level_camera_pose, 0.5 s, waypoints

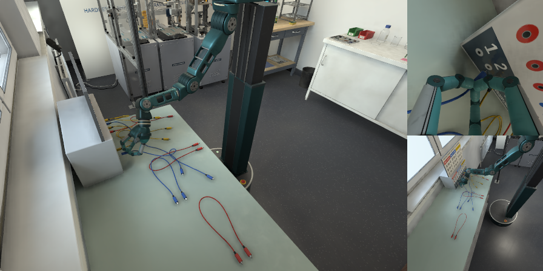R -348 742 749, -59 75 -30, -73 -33 60, 1, tips 0 -10 137, 5 3 134, -9 5 137. Base. Camera 792, 1 64 76, 100 -2 0
R413686437441575470427467560001t500500500i500500500m500500500 B500500500

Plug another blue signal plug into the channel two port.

R413685437441575470427467560000t500511492i491495493m514492488
